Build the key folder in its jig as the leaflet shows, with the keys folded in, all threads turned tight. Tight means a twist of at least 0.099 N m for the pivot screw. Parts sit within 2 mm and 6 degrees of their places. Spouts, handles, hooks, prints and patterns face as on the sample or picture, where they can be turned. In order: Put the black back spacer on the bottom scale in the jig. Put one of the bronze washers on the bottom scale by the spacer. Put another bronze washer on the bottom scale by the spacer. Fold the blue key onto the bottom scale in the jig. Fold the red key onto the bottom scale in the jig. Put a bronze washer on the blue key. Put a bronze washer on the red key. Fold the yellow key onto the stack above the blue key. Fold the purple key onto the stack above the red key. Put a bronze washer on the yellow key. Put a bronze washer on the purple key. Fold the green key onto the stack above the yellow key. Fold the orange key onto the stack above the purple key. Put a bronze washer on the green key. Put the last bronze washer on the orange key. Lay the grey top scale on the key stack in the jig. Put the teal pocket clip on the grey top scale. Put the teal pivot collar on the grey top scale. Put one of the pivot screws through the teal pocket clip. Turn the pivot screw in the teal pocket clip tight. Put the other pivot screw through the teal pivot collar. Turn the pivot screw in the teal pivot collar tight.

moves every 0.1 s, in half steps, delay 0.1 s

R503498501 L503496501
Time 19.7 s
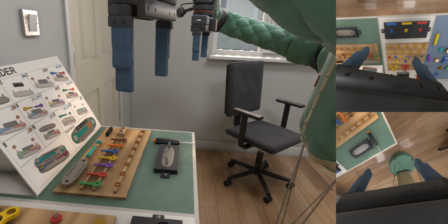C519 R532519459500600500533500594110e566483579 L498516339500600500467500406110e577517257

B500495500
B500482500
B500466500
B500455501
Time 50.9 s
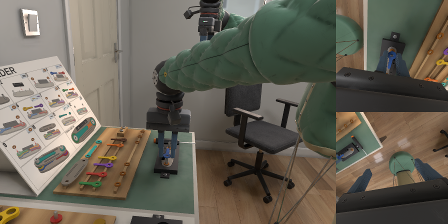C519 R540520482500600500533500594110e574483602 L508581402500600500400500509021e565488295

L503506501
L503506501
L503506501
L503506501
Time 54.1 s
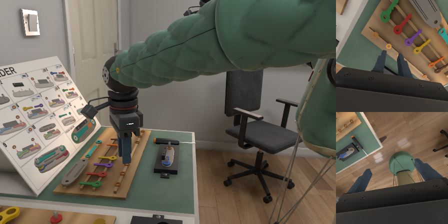C519 R540520482500600500533500594110e574483602 L476578389501600500473500596029e559484300

L443512474501568502500e469502523
L468514487499540503500e473500521
L491510496498516501500
hold
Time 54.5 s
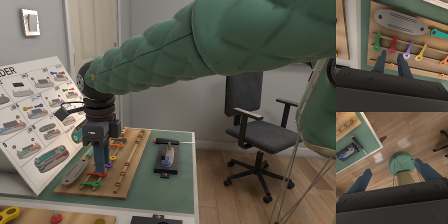C519 R540520482500600500533500594110e574483602 L468581385500600500507500600029e555485302

hold
hold
L503504501
L504510500
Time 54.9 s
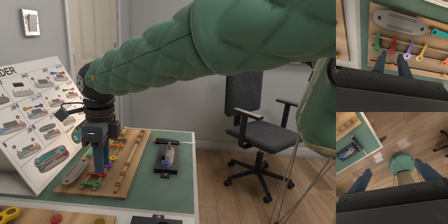C519 R540519482500600500533500594110e574483602 L468582385500600500507500600029e555485303

L504514500
L503514501
L503512501
L503506501
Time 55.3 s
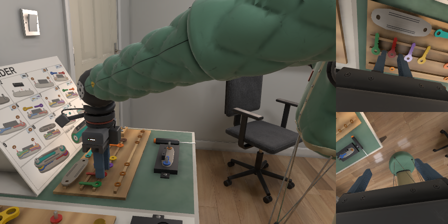C519 R540520482500600500533500594110e574483602 L468586385500600500507500600029e554486303

L504502500
L502498499500500500471
L502498499
hold
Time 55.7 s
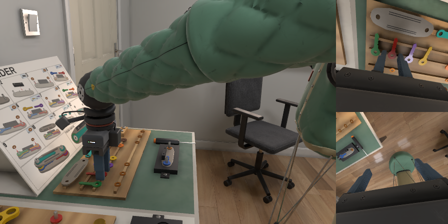C519 R540519482500600500533500594110e574483602 L468586385500600500507500600022e554486303

hold
L503496501
L503488501
L505478502
L511468508501492502500
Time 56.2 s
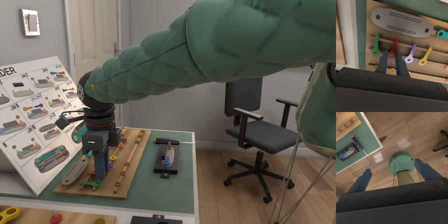C519 R540520482500600500533500594110e574483602 L468585385500600500507500600021e555486303

L521462518501480502500
L544464540500458500500
L564470561499436498500
L575480573499422498500
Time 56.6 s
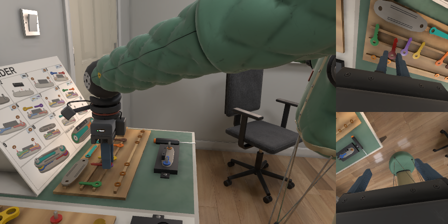C519 R540519482500600500533500594110e575483602 L474579390500600500485500599021e556482303

L581486577500416500500e480474526
L580494575500416500500e479476525
L579498573502416499500
L581500577502414499500
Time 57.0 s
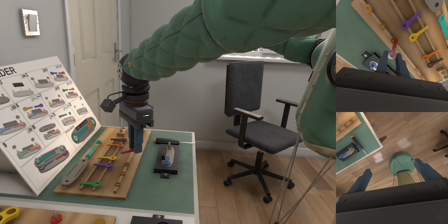C519 R540520482500600500533500594110e574483602 L490577406500600500431500573021e553476307

L579502576500418500500
L577504573500422500500
L564506561502432499500
L542508537502456499500e474490532
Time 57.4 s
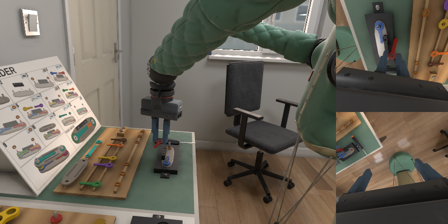C519 R540520482500600500533500594110e574483602 L506578421499600500403499524021e548467317

L521508518500478500500e479502520
L507504505500492500500e484508513
L504500503e489502508
Le491500509
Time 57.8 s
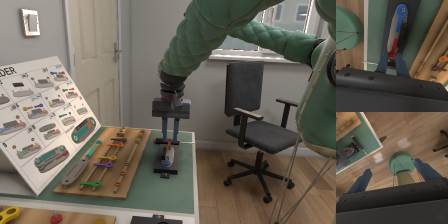C519 R540519482500600500533500594110e574482601 L510580425500600500400500508021e546467318

hold
L503496501500500500500
L501498502
L502500504
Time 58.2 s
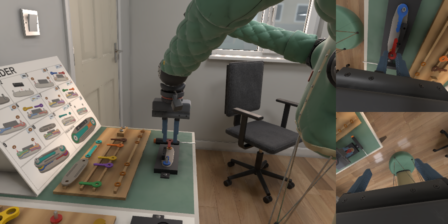C519 R540519482500600500533500594110e574483602 L510580425500600500400500508021e546467319

L502500504500498500500
L504502503
L503504501
L503506501
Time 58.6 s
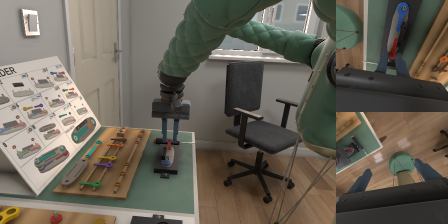C519 R540520482500600500533500594110e574483602 L510581426500600500400500507021e545467319

L503506501
L503506501
L503506501
L503506501
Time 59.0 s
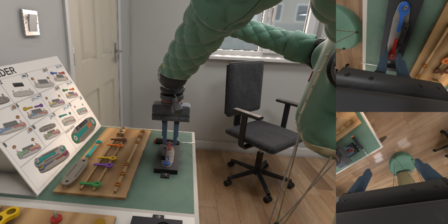C519 R540520482500600500533500594110e574483602 L510583426500600500400500507021e544468320

L503506501
L503506501
L503506501
L503506501
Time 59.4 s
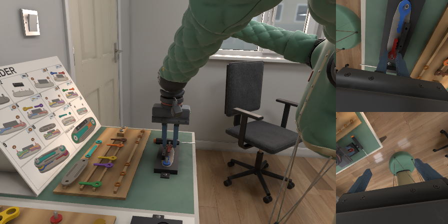C519 R540520482500600500533500594110e574483602 L510585426500600500400500507021e543468321

hold
hold
hold
L503498501500500500510
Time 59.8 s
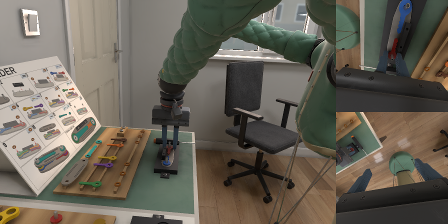C519 R540520482500600500533500594110e574483602 L510586426500600500400500507021e543469321

L503498501500500500508
hold
hold
L501494502
L501486502
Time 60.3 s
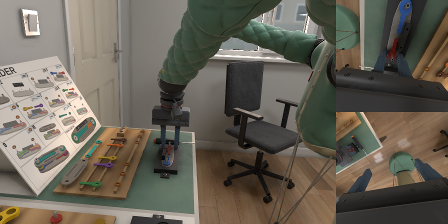C519 R540520482500600500533500594110e574483602 L510586426500600500400500507029e543469321

L503476501
L504468500
L498464496
L485468485
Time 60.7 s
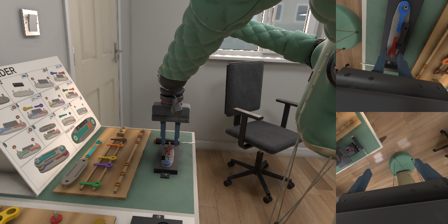C519 R540520482500600500533500594110e574483602 L510582426500600500400500507029e546467319

L468476469500500500494
L445482448
L431488434
L425494427e514532470
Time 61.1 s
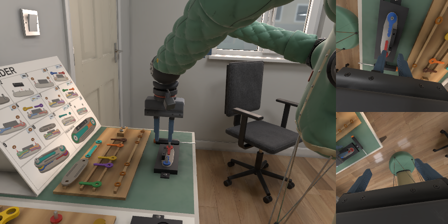C519 R540520482500600500533500594110e574483601 L501577417500600500400500507023e551470312

L427498430498502501500e507532478
L427506430
L437512441
L462516462
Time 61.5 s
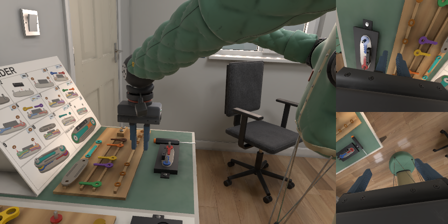C519 R540520482500600500533500594110e574483602 L485579402501600500400501508023e554476307

L483514480
L494506494
hold
L503496501
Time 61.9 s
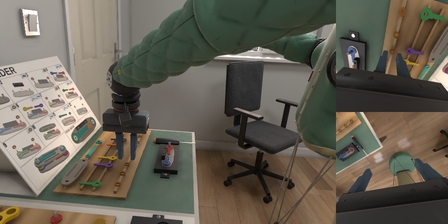C519 R540520482500600500533500594110e574483602 L481582398500600500400500508023e554477307

hold
L503500501
L503506501
L503510501
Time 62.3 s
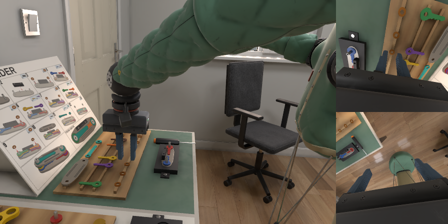C519 R540519482500600500533500594110e574483602 L481582398500600500400500508023e553478307

L503514501
L503514501
L503510501
L503504501
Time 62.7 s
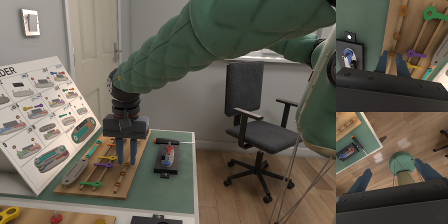C519 R540520482500600500533500594110e574483602 L481586398500600500400500508023e552478308

L503500501
L503498501
L503498501500500500477
hold
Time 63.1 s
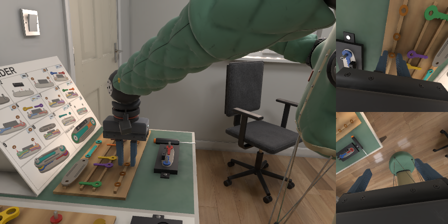C519 R540519482500600500533500594110e574483602 L481586398500600500400500508023e552478308

L503496501
hold
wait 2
L503492501
L503484501
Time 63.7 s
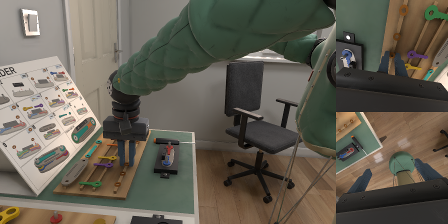C519 R540520482500600500533500594110e574483602 L481586398500600500400500508015e552478308

L510472502
L529458503
L553452506
L574462508
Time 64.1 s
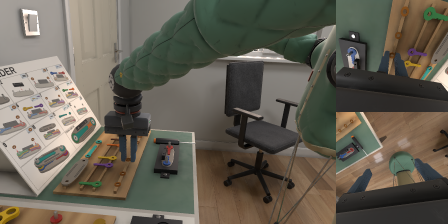C519 R540520482500600500533500594110e574483602 L484580399500600500400500508015e557478304

L586482509
L591498510e524528472
L583508511e516530478
L560514507e506518490
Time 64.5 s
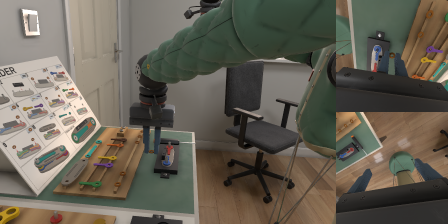C519 R540519482500600500533500594110e574483602 L502578401500600500400500508015e564484297

L531512504e495504503
L515508503e493496504
hold
hold
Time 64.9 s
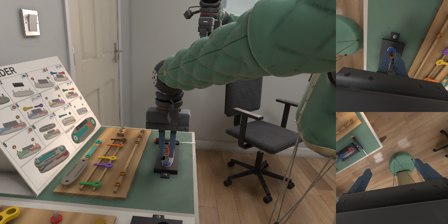C519 R540520482500600500533500594110e574483602 L508581402500600500400500508015e564485296

hold
hold
L503498501
hold
L504500503
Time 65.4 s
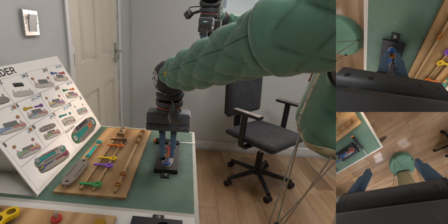C519 R540519482500600500533500594110e574483602 L508581402500600500400500508015e564484296

L503502501
L503506501
L503506501
L503506501
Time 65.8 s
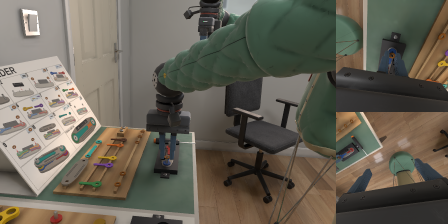C519 R540520482500600500533500594110e574483602 L508582402500600500400500508015e564484297

L503506501
L503508501
L503508501
L503508501
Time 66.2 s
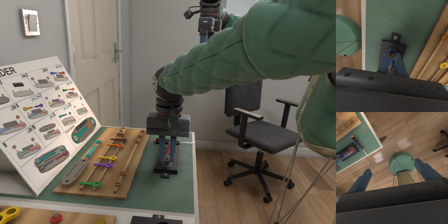C519 R540520482500600500533500594110e574483602 L508585402500600500400500508015e563484297

L503504501
L503500501
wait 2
L503498501501500502510
L503498501500500500508
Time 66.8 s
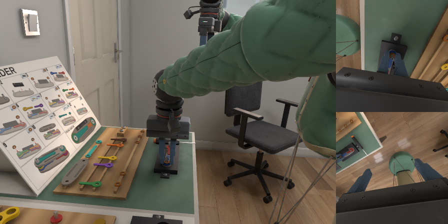C519 R540520482500600500533500594110e574483602 L508586402500600500400500508015e563485297

L502498499500500500500
hold
L503494501
L503486501
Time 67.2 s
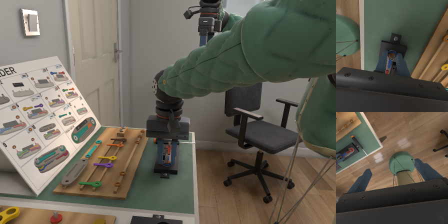C519 R540520482500600500533500594110e574483602 L508586402500600500400500508023e563485297

L503478501
L503470501
L499468507
L490470519
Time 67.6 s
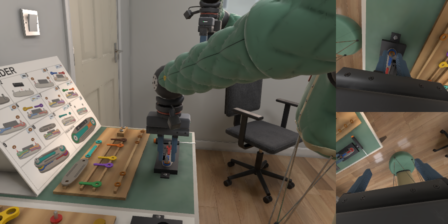C519 R540519482500600500533500594110e574483602 L508582402500600500400500508023e564483297

L474476536
L455480560
L442486578e414438598
L438494585e412454603
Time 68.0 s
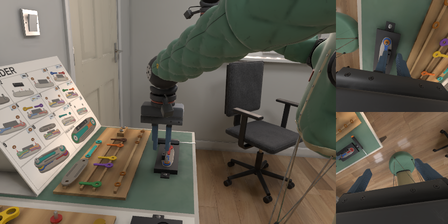C519 R540519482500600500533500594110e574483602 L500577411500600500400500508023e552471311

L437500583
L438504580
L448510568
L466514547
